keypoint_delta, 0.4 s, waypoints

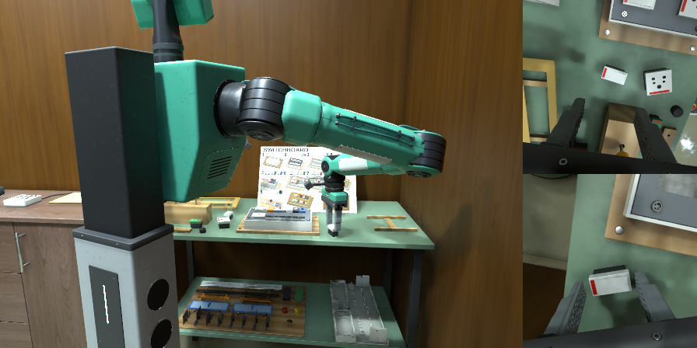R 246 419 1184, 0 100 -1, -24 1 97, 56. L -146 302 1379, 0 100 0, -14 0 -99, 56. Base. Camera 459, 0 20 98, 100 2 0

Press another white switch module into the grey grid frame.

R500506500500499501501499501 L500500500499500500499500500
